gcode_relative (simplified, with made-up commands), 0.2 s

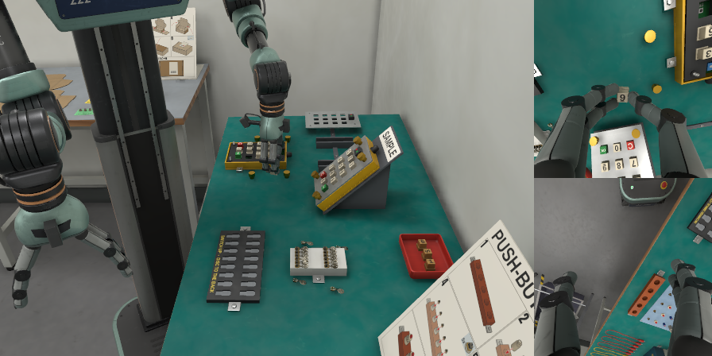R 479 -203 201, 0 0 -100, 0 100 0, 126, tips 0 -75 146, 12 74 147, -12 74 147. L 146 293 79, -1 0 -100, -69 72 0, 10, tips 0 14 146, 12 -13 146, -12 -13 147. Base. Camera 1052 -142 679, -77 35 -54, 44 90 -4

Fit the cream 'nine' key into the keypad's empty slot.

T1 G91 G1 X-0.2 Y0.6 Z0.2
T2 G91 G1 X-0.2 Y0.5 Z-0.1 A0.0 B0.0 C0.0 S0.0
M100 (base) -18.5 -9.2 3.5
